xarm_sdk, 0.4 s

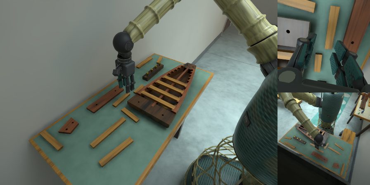R 726 -90 93, 0 0 -100, 88 -48 0, 42. Base. Camera 492 467 587, 22 -71 -67, -96 -29 0
arm.set_servo_cartesian([726.4, -90.1, 92.7, -180.0, 0.1, 61.2])
arm.set_gripper_position(322)
base.move(0.0, 0.0, 0.0)

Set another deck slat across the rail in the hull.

arm.set_servo_cartesian([752.3, -71.3, 55.7, -180.2, -0.5, 70.6])
base.move(0.1, 0.0, 0.0)
